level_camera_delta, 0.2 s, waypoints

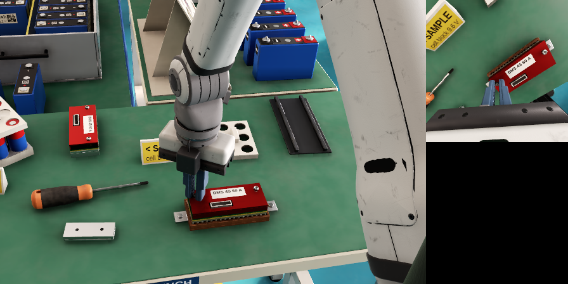R -3 578 591, 0 100 1, 94 0 -35, 8. Camera 630, 3 62 78, 100 -5 0

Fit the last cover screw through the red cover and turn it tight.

R499500500499560501492
